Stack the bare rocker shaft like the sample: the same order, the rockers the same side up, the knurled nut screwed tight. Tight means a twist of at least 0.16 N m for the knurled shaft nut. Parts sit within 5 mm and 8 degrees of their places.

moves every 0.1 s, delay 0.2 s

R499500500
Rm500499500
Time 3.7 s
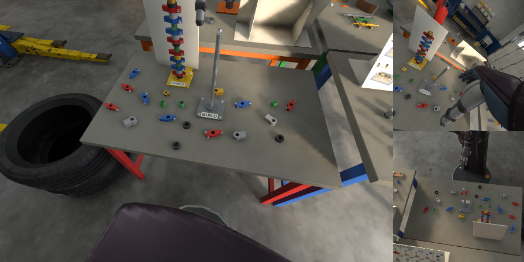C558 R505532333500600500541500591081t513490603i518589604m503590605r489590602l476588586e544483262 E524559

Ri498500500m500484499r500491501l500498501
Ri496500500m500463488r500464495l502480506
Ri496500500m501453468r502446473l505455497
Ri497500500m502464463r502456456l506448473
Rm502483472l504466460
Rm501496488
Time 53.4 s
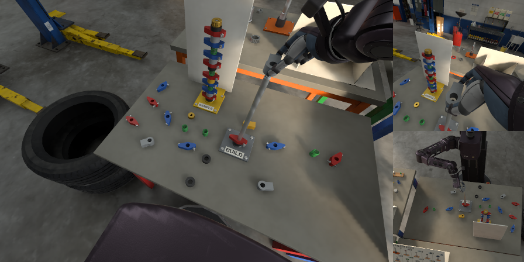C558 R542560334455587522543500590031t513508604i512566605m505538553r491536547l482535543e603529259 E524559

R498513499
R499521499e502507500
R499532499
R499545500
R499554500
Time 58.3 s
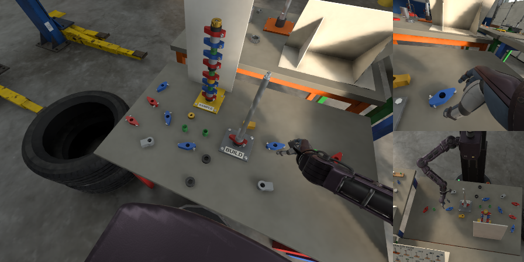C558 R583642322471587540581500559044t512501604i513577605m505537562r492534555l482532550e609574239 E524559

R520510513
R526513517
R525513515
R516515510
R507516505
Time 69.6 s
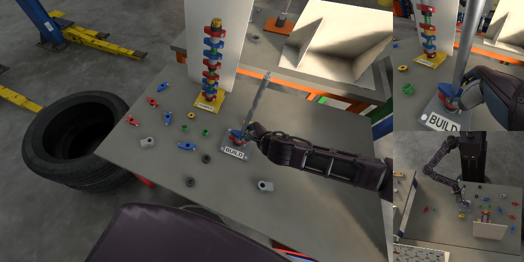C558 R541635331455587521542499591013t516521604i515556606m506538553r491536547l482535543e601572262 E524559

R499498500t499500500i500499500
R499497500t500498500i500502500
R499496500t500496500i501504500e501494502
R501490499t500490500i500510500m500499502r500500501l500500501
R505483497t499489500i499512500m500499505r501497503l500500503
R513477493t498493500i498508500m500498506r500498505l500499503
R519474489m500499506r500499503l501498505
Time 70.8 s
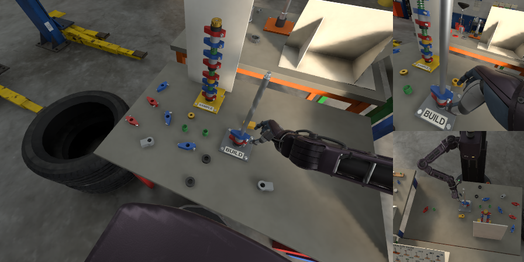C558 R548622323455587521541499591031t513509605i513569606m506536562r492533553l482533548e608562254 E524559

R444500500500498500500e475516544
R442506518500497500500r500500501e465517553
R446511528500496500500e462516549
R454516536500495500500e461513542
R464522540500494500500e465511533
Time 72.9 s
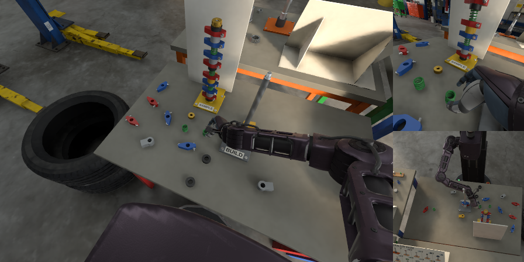C558 R510646343452587512524500597024t513514605i513565606m506537562r492533555l482533550e579581282 E524559

Rt500509499i501489498m500500499r500500499
Rt500498501i500503501m500500501r500500501l501500500
hold
Ri499507501
Rt500505500i500496500
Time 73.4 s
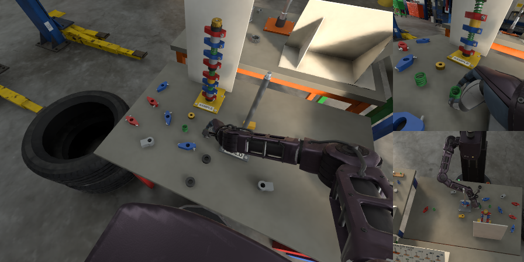C558 R509650343451587512524500597013t513521604i513555604m505537561r492534555l482533549e576584282 E524559

Rt500507500i500495500
Rt500507500i500495500
Rt500506500i500495500
Rt500504499i500495499
Rt501512496i502488496m500500498r500500498l500500499
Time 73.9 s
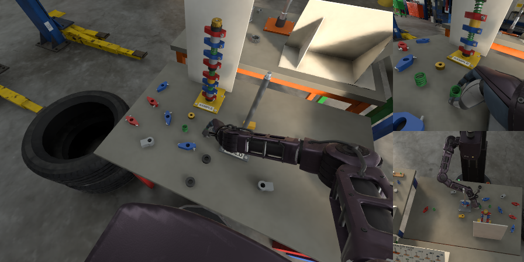C558 R509650343452587512524500597011t513523605i513557606m505537562r492534555l482533550e576584282 E524559

Rt501519493i503481493m500500497l500500498
Rt501521492i503480493r500500497
Rt502521492i503480493m500500497l501500498
R499496499m500500497r500500498l501500498e501495502
R500492499r500500498e502492503
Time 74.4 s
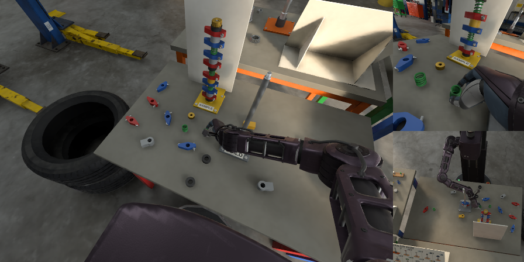C558 R509650343452587512524500597008t513525604i513555605m505537560r492534553l482533548e576584282 E524559

R499485500t502519493i502479492m500500497r500500498l500500498e504488504
R499479499e506485504
R500472499500501500500m500500498r500500498l500500498
R501467498500502500500m500500498r500500498
R503457497500504500500e511473503
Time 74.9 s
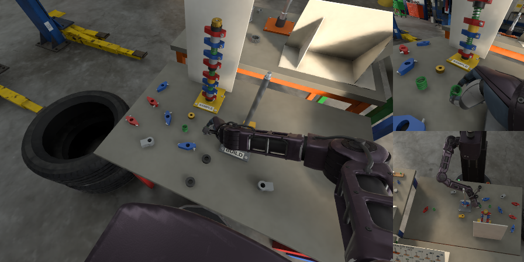C558 R509645343452587512524500597008t513526604i512555605m506537556r492534550l482533545e578580283 E524559

R506447496500505500500e513465503
R507441495500506500500m500501499r500501499l500501499e513461502
R506439496500506500500e511460501
R504439498500506500500e508459501
R502439501500505500500e505458501
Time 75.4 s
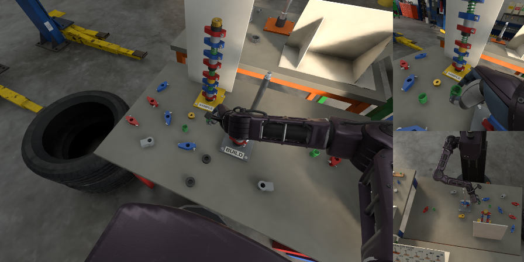C558 R511623342452586516531500595008t513526604i512555605m506537554r492534549l482533544e584566284 E524559

R500439502499504500500r499501499l500501499
R499439504
R500438504e498456497
R502439503500501500500e500456493
R509440500
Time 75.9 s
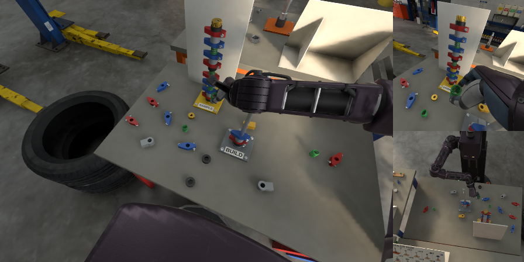C558 R513594342453586519539500592008t513526604i512555605m506538553r491535547l482535543e586547285 E524559

R516443496
R528451490
R537460483
R545471478e532489457
R547480476e531495455
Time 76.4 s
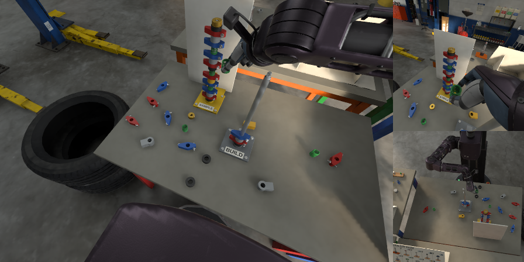C558 R519566342454586520539500592008t513526604i512555605m506538553r491535547l482535542e590529277 E524559

R541491479500501499500
R529498484
R515502492
Rt500519493r500501500
hold
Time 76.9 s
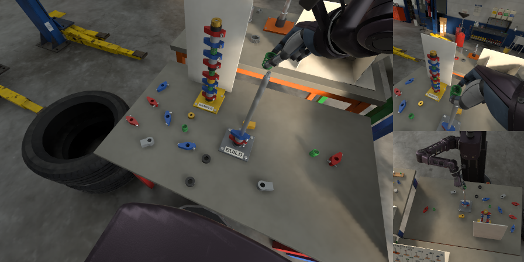C558 R540557332454587520540500592008t513526604i512555605m506538553r491535547l482535542e603527259 E524559

hold
R499499499500501500500
hold
hold
R498500500
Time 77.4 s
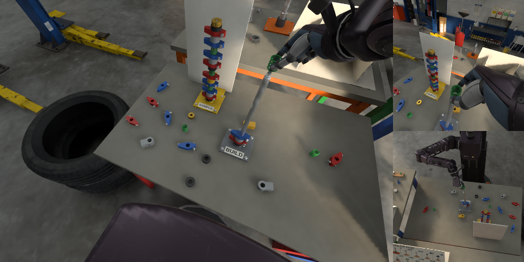C558 R541558331454587520541500591008t512526604i512555605m506538553r491536547l482535542e604528257 E524559

R497501500
R495502498
R495504498
R497504498
R498506499
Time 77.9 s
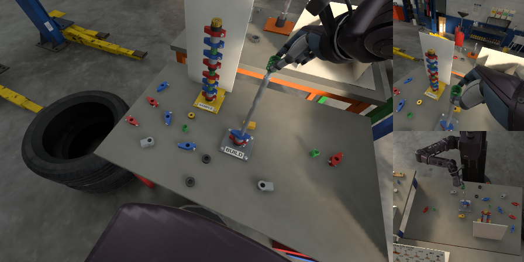C558 R540558331454587520541500591008t512526604i512555605m506538553r491536547l482535542e604528257 E524559

R499508500
R499510500
R499511500
R498516499
R498523500
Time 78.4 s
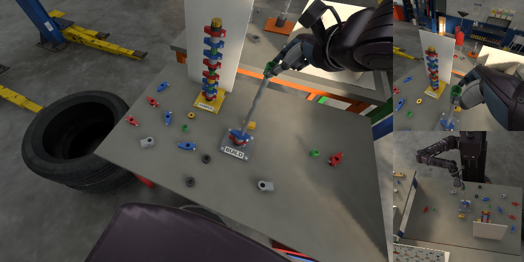C558 R540562331454587520541500591008t512526604i512555605m506538553r491536547l482535542e604530258 E524559

R499534500
R499544500e504524503
R498551499e503528504
R498554499e502530504
R499554499
